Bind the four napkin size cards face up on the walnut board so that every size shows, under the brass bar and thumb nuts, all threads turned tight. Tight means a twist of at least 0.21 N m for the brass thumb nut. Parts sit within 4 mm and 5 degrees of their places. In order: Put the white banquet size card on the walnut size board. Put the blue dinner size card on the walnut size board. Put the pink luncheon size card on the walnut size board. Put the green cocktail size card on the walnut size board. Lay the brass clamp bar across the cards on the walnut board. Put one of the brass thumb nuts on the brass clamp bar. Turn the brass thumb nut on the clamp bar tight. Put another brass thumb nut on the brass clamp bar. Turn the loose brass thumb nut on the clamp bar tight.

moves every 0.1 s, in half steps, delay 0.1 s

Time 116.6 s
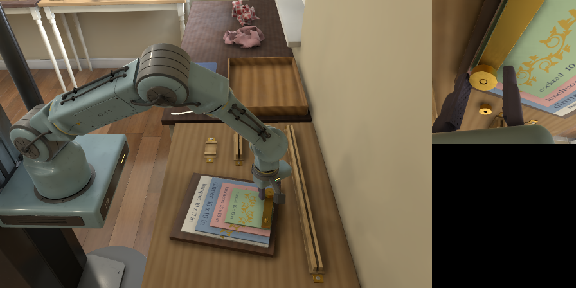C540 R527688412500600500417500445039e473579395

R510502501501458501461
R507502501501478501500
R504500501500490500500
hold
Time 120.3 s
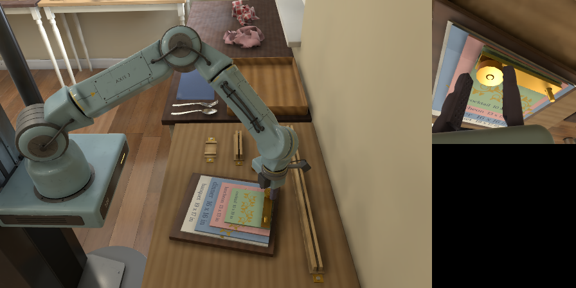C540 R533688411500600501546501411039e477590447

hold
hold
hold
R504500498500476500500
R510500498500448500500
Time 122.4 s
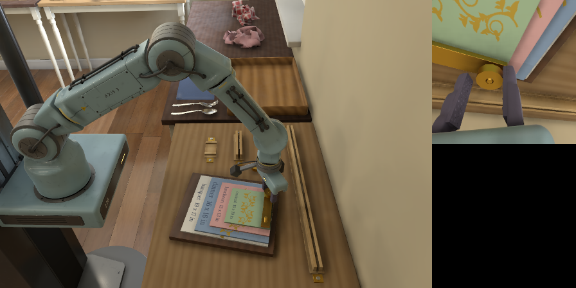C540 R529688419500600501457499590039e475577417

R487500488501394501500
R490500485501394501500
R492502485500394500500
R495500485500396500500
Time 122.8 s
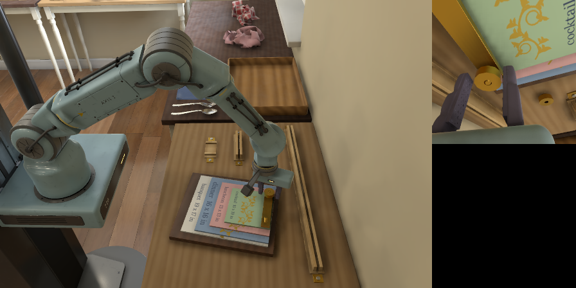C540 R527688416500600501405499530039e474576407

R499500483500404500500
R502502486501414501500
R507502493501436501500
R510500498500458500461
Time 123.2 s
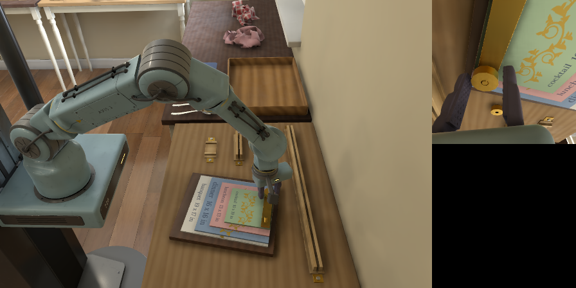C540 R527688413499600501407500462039e473578398

R507500501500476500500
R503500500500490500500
hold
hold
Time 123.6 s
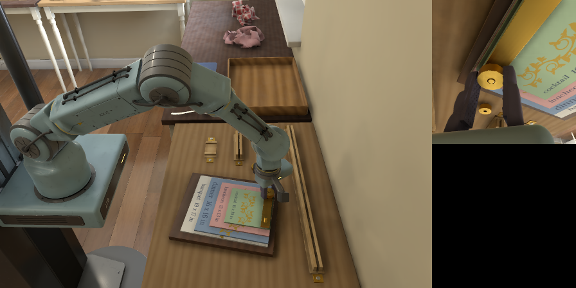C540 R529688413500600501415500448027e474580396

hold
hold
R494500500500534500500
R493502504500570500500
R495502509500594500500
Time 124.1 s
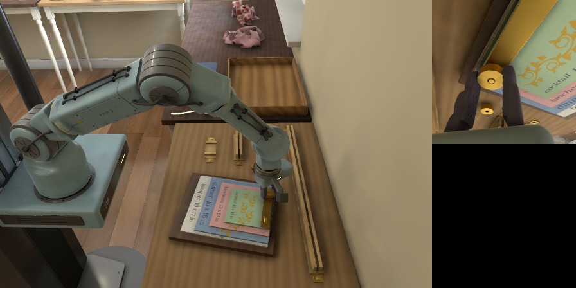C540 R529688413500600501410500456027e474579397

R496502510500606500500
R499502510500612500500
R503500508500612500500
R506500508499612501500
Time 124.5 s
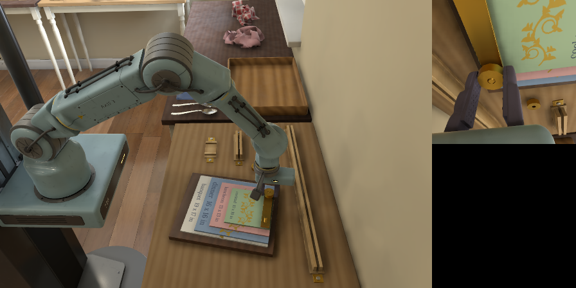C540 R528688416500600501404500529027e474577405

R509500505497612500500
R510500504497612500500
R511500500499610501500
R513500498499610501500
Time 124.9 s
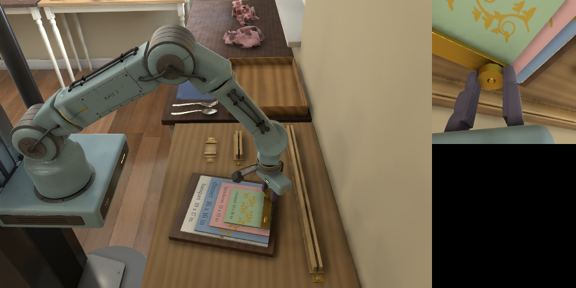C540 R530689418500600501458499591027e475578415

R513500495497612500500
R511498494497610500500
R511498491497610500500
R510498490499608499500
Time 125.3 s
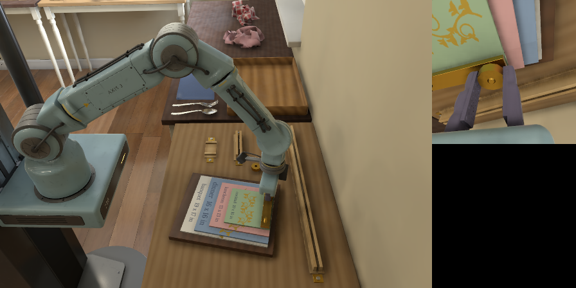C540 R533689418500600501539499592027e476580424

R508498488500610500500
R505498489499610501500
R502498486499608501500
R500496486500608500500
